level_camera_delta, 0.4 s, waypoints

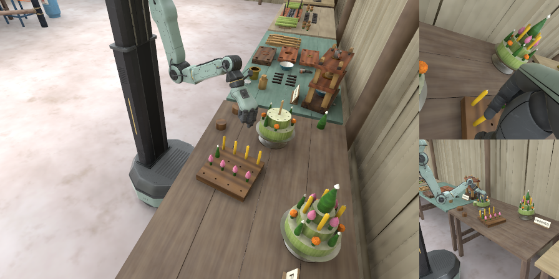R 181 659 872, 1 100 -2, 47 -2 -88, 12, tips 19 34 149, 20 78 151, 8 52 89, -13 48 80. Base. Camera 847, 2 66 75, 100 -2 0

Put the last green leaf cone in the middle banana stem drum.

R403514442501494502501t500500500i499500500m500500500r500500500 B500500500
